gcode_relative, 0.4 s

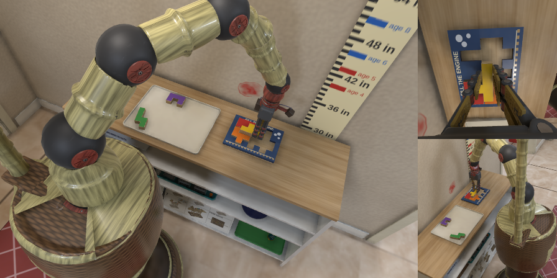R 606 -337 65, 0 1 -100, -100 -4 0, 24. Base. Camera -177 -385 1010, 56 18 -81, 41 -91 8

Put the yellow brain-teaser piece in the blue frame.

G91 G1 X-0.5 Y-0.3 Z-10.8 A0.0 B0.0 C0.0 S15.8
